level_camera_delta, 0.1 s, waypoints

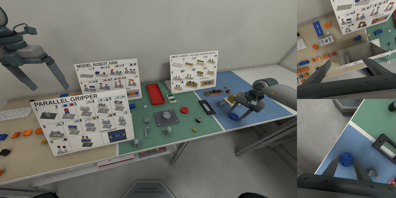R 580 590 410, 0 100 0, -63 0 77, 57. L -439 297 364, 0 100 0, 100 0 6, 128. Base. Head 0 46. Camera 607, 0 72 69, 100 0 0

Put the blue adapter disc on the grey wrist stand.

R500492500500500500490 L499500500500501500500 E497501
